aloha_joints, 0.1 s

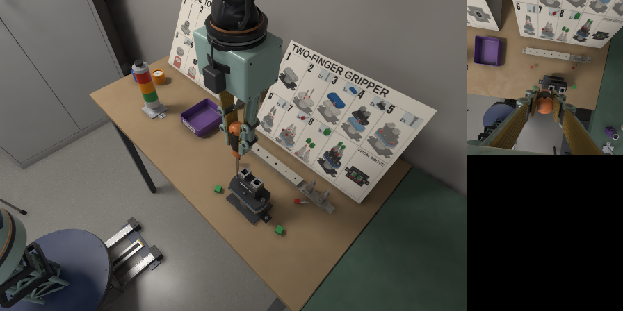R joints 34 37 97 -1 46 -34, 690 -453 241, 0 -2 -100, 0 -100 2, 31. Torso joints 152. Base. Camera 429 -722 687, 40 44 -80, 73 -69 -1
[0.596, 0.645, 1.689, -0.019, 0.799, -0.587, 0.18, 0.152, 0.000, 0.000, 0.000]

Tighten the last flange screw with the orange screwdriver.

[0.597, 0.650, 1.682, -0.023, 0.806, -0.210, 0.00, 0.152, 0.000, 0.000, 0.000]
